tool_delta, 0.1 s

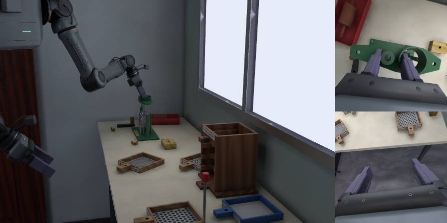R -362 418 1043, 70 67 25, 34 0 -94, 94. L -136 383 2017, 41 91 10, 24 0 -97, 46. Base. Camera 1408, 0 23 97, 100 0 0

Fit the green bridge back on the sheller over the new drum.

R500500500 L498500503500500500490
